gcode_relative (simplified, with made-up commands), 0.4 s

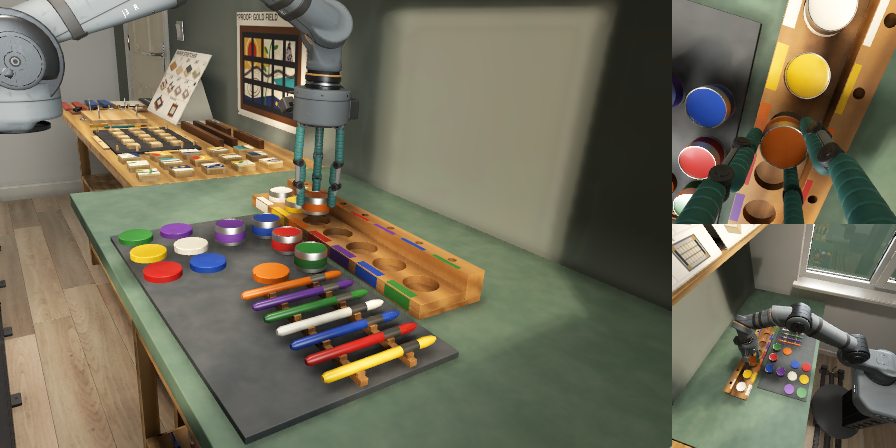R 687 53 873, -2 0 -100, 53 85 -1, 50. Base. Camera 183 -732 1158, 54 77 -34, 83 -56 5

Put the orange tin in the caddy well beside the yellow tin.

G91 G1 X2.7 Y1.0 Z-3.6 A0.0 B0.0 C0.0 S40.8
